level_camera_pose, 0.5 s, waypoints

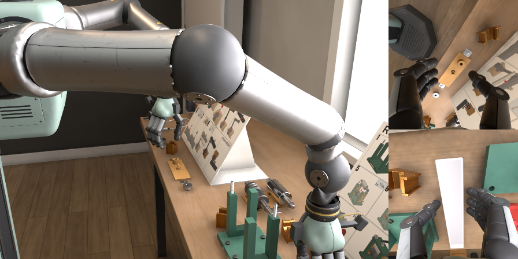R 235 535 603, 0 100 0, 25 0 -97, 52, tips 0 -35 145, 23 34 147, 0 34 147, -23 34 147. L -89 459 1151, 0 100 1, 72 0 69, 61, tips 0 40 145, 23 -38 146, 0 -38 146, -23 -38 146. Base. Camera 557, 0 35 94, 100 0 0
R559634401500600500525500403052t500500500i500500500m500500500r500500500 L478615538500600501572500569061t500500500i500500500m500500500r500500500 B500500500

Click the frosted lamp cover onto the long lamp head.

R559635401500600500525500403043t500504500i500494500m500495500r500495500 L478615538500600500573500569062
